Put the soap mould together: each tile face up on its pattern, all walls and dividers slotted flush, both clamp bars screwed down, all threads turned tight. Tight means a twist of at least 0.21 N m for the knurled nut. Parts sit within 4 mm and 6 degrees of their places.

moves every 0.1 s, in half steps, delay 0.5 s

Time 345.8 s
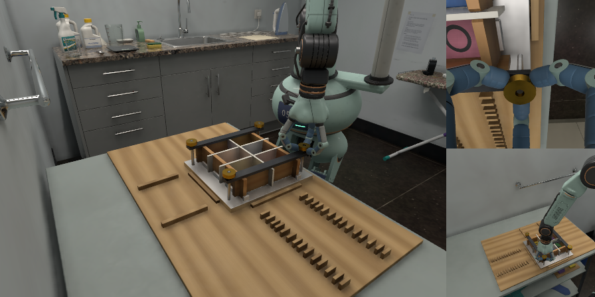C527 R548587415499600499599500486024t500479632i518508632m483510632e556448457

R498500500498608500500
R498500502498606500500
R498500502500608500500
R500500502500606500500
R500500502500608500500
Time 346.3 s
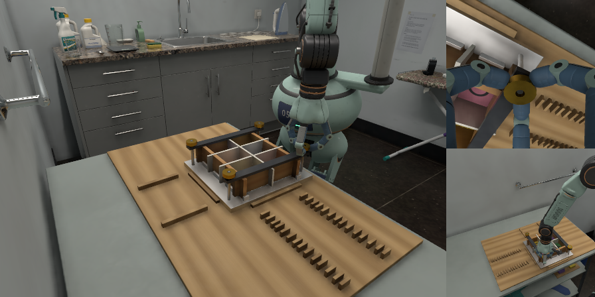C527 R548587415499600500542500409023t500480631i517508632m484510632e556449456

R500500502498608500500
R500500502498608500500
R500500502500608500500
R500500502500606500500
R500500502498608500500i490498495
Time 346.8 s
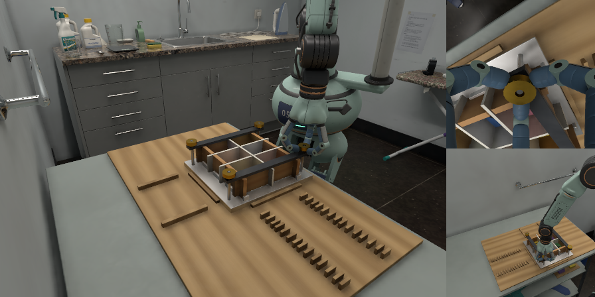C527 R548588415499600500445499416023t500480631i517508632m484510632e556449456

R500500502498606500500
R502500500500606500500
R502500500500606500500
R500500500498608500500
R500500500498608500500
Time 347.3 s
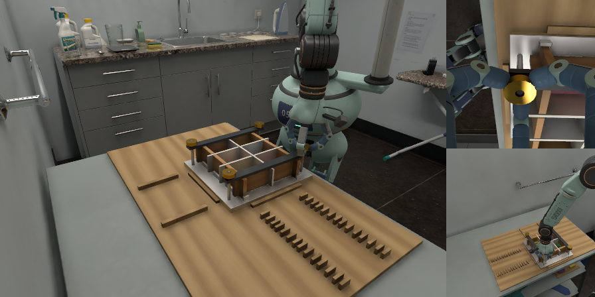C527 R548588415499600500400499503023t500480631i517508632m484510632e556449456

R502500500500598500500
R502500500500562500500
R500500500500522500500
hold
Rt500503498i492499496m508495495
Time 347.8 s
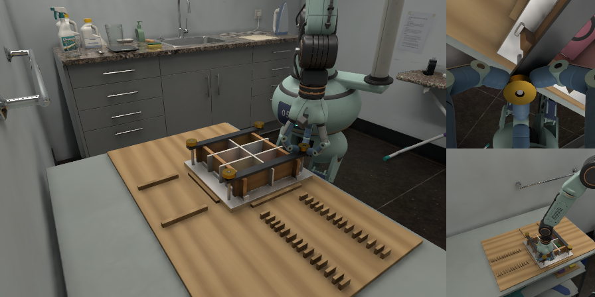C527 R548588415500600499449500586023t500480631i517509632m483510632e556449456

Rt500502499i495500498m505497497
R502500500500496502500t500501500i498500499m502499499
R502500498500486502500t500499500i501500500m499500500
R500500500500450500500t500497500i502501500m498501500
R500500500500412500500t500495500i504502500m496502500
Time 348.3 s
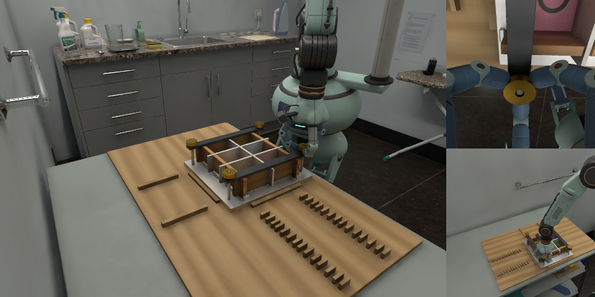C527 R548588415500600499494501600023t500480631i517509632m483510632e555449456

R500500500502394500500t500494501i505503500m495503500
R500500500502390500500t500497501i504503500m495503500
R500500500500388500500i502502500m497502500
R500500500500390500500m499500500
R500500500500388500500
